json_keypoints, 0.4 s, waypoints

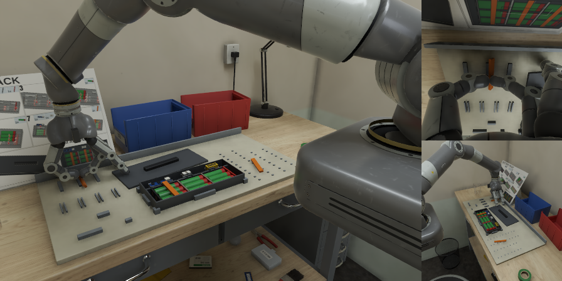R 689 316 29, 0 -2 -100, -14 -99 2, 0, tips 0 -16 156, 30 102 173, 0 6 159, -30 107 170. Base. Camera -79 515 436, 71 -59 -39, -64 -77 1
{"arm": {"points": [689.2, 318.5, 149.3, 690.4, 325.4, 29.1, 687.7, 305.6, 29.6], "thumb": [0.0, -16.1, 156.4], "index": [30.3, 101.8, 172.9], "middle": [0.0, 5.9, 158.8], "ring": [-30.3, 106.8, 169.9]}, "base": [0.0, 0.0, 0.000]}

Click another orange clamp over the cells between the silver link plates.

{"arm": {"points": [677.2, 344.9, 171.7, 676.3, 342.6, 51.3, 673.6, 322.8, 53.4], "thumb": [0.0, -14.3, 156.2], "index": [30.3, 103.0, 172.4], "middle": [0.0, 4.4, 158.4], "ring": [-30.3, 103.6, 172.5]}, "base": [0.2, 0.0, 0.000]}
